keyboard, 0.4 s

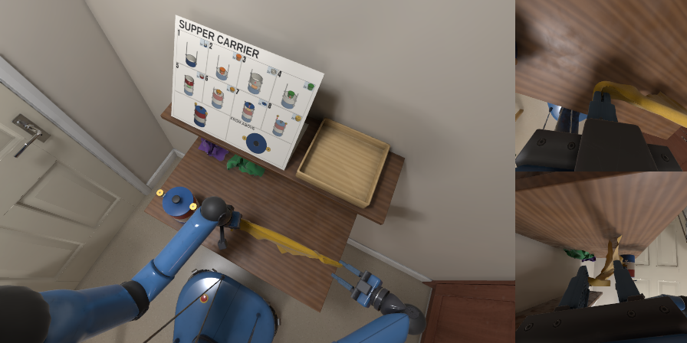R 291 903 30, -64 51 58, -56 21 -80, 40. L -74 929 187, 18 98 0, 97 -18 -15, 2. Base. Camera 1037, 2 92 40, 100 -2 0

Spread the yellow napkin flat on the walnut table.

R> x8 L> x2
